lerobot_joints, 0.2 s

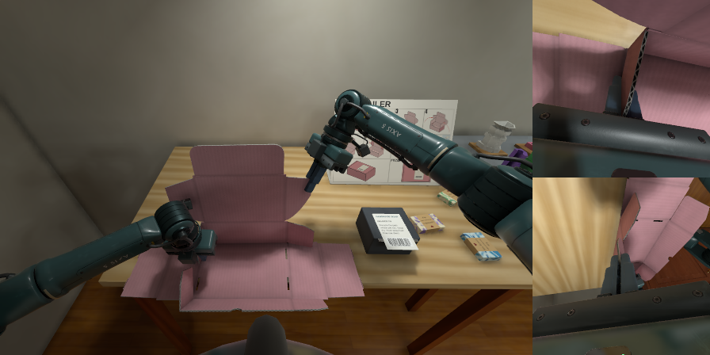R joints 75 22 -68 58 -82 96 -75, 543 -106 184, -26 40 -88, -92 -37 11, 2. L joints 40 40 -62 104 -137 82 -127, 451 173 17, 22 -2 -97, -3 -100 2, 2. Torso joints 437. Base. Head 0 40. Camera 112 -1 575, 77 0 -64, 0 -100 0
{"right_j1.pos": 74.9, "right_j2.pos": 22.4, "right_j3.pos": -68.1, "right_j4.pos": 57.9, "right_j5.pos": -81.7, "right_j6.pos": 95.8, "right_j7.pos": -75.4, "right_grip.pos": 2, "left_j1.pos": 40.0, "left_j2.pos": 39.6, "left_j3.pos": -62.1, "left_j4.pos": 103.6, "left_j5.pos": -136.8, "left_j6.pos": 82.1, "left_j7.pos": -126.7, "left_grip.pos": 2, "t1.pos": 437.5, "forward.pos": 0.0, "left.pos": 0.0, "turn_left.pos": 0.0, "pan.pos": 0.0, "tilt.pos": 40.2}

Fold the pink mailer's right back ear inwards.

{"right_j1.pos": 72.3, "right_j2.pos": 29.1, "right_j3.pos": -67.4, "right_j4.pos": 71.6, "right_j5.pos": -82.9, "right_j6.pos": 89.4, "right_j7.pos": -54.9, "right_grip.pos": 0, "left_j1.pos": 39.9, "left_j2.pos": 38.5, "left_j3.pos": -62.9, "left_j4.pos": 101.3, "left_j5.pos": -136.5, "left_j6.pos": 81.9, "left_j7.pos": -127.8, "left_grip.pos": 0, "t1.pos": 436.6, "forward.pos": 0.0, "left.pos": 0.1, "turn_left.pos": 0.0, "pan.pos": 0.1, "tilt.pos": 40.1}
